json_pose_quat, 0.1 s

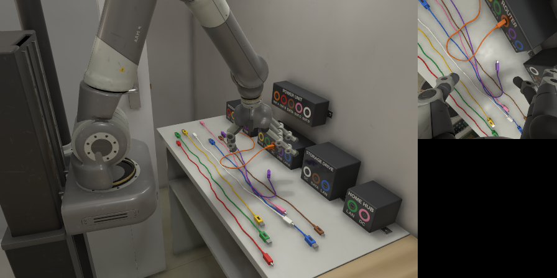R 504 164 123, 21 18 -96, 88 -47 10, 120, tips 0 -75 176, 30 120 161, 0 68 178, -30 121 161. Camera 123 -699 648, 22 85 -47, 97 -25 0
{"arm": {"position": [0.504, 0.164, 0.123], "rotation": [0.023, -0.846, -0.516, -0.137], "gripper": 0.120, "thumb": [0.000, -0.075, 0.176], "index": [0.030, 0.120, 0.161], "middle": [0.000, 0.068, 0.178], "ring": [-0.030, 0.121, 0.161]}}

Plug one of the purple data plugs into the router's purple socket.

{"arm": {"position": [0.507, 0.162, 0.125], "rotation": [0.020, -0.790, -0.596, -0.141], "gripper": 0.102, "thumb": [0.000, -0.068, 0.176], "index": [0.030, 0.124, 0.158], "middle": [0.000, 0.056, 0.178], "ring": [-0.030, 0.125, 0.156]}}
